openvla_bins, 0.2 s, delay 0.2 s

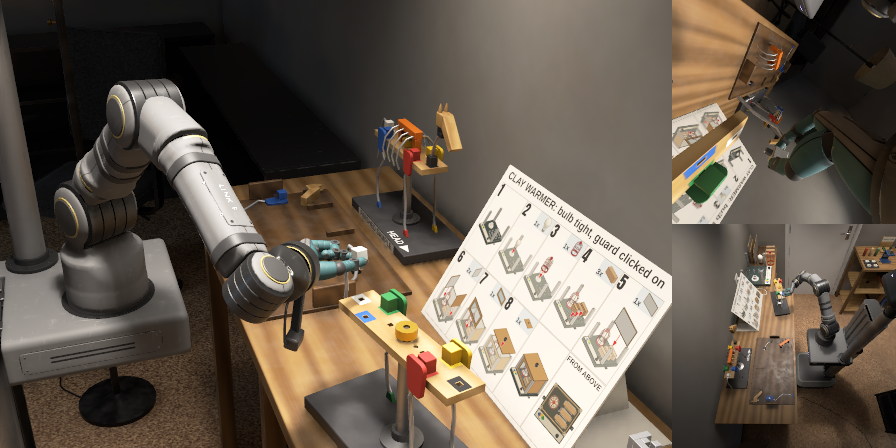R 26 47 1077, 87 1 49, -45 -37 81, 5, tips 12 27 104, 16 51 105, 6 38 52. Base. Camera 761, 0 -90 -44

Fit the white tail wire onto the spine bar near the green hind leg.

129 136 128 129 126 128 0 129 128 127 128 128 128 128 128 128 128 128 128
